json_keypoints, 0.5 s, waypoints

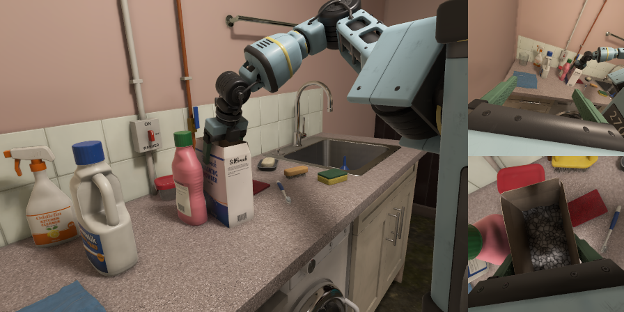R 192 -677 184, 8 -39 -92, -98 -20 0, 90. L 406 97 393, 21 -96 -19, -97 -22 7, 110. Camera 433 37 400, -35 -89 -28, -92 38 -6
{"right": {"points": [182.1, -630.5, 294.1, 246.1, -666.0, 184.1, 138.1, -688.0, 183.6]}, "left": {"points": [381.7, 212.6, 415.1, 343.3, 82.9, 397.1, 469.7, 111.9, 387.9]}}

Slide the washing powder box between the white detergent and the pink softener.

{"right": {"points": [182.3, -630.6, 320.7, 244.0, -666.0, 210.8, 141.9, -688.1, 210.3]}, "left": {"points": [381.8, 212.7, 415.5, 343.4, 82.9, 397.5, 469.8, 112.0, 388.3]}}
